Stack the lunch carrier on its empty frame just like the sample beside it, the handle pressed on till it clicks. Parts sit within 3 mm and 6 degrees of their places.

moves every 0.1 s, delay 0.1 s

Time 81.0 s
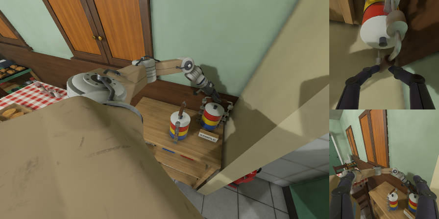C547 R555502267454510588589512544126t500426646i500574647e609530170 L582615379575565491512500599018t500517645i500482646e480560361 E560547

hold
Li500502500
Lt500499500
hold
Lt500498501i500498501
Lt500497499i500507498
Lt500486494i500524490
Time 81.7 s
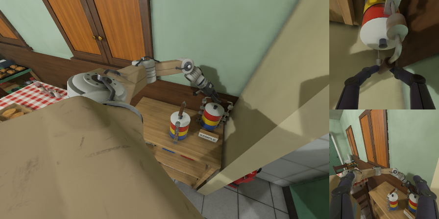C547 R555502267454510588589512544126t500426646i500574647e609530170 L582616379575565491512500599020t500517646i500481646e480560361 E560547

Lt500476487i500538478
Lt500474486i500539476
L499497499t500473485i500539476
L498495499
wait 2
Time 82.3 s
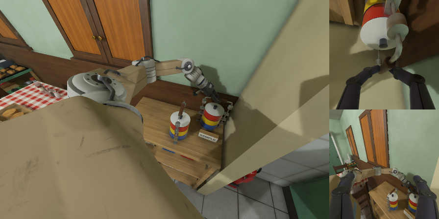C547 R555502267454510588589512544126t500426646i500574647e609530170 L582616379575565491512500599014t500516645i500485645e479560361 E560547

hold
L499498498500500500500
hold
hold
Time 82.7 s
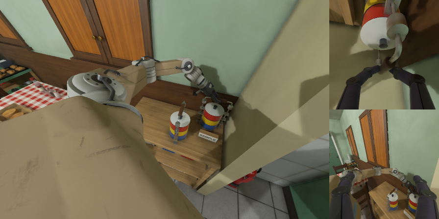C547 R555502267454510588589512544126t500426646i500574647e609530170 L582616379575565491513500599014t500516645i500485645e479560361 E560547

hold
L499498498
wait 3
Lt500480491i500528486
L499496499t500494498i500509497
L498495499t500501500i500499500
Lt500503500i500497500
Lt500505500i500495500
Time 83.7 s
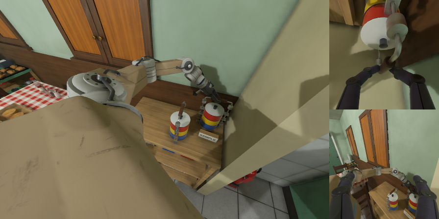C547 R555502267454510588589512544126t500426646i500574647e609530170 L582616379575566490513500599017t500517645i500484646e480560361 E560547

Lt500520500i500480500
Lt500519501i500480501
hold
Li500494500
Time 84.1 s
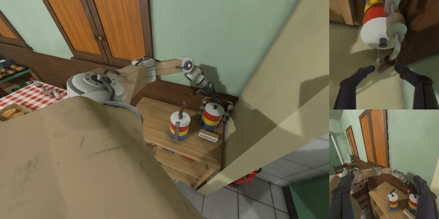C547 R555502267454510588589512544126t500426646i500574647e609530170 L581615379575565491512500599049t500534646i500468646e479560361 E560547

hold
hold
hold
L497496499
L490490499
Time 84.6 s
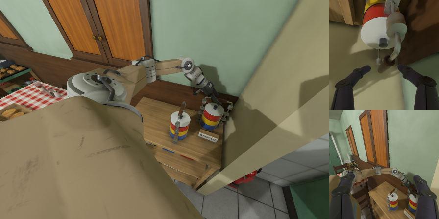C547 R555502267454510588589512544126t500426646i500574647e609530170 L581615379575565491512500599060t500538646i500462646e479560361 E560547

L482484500
L473478501
L467473502
L467472502
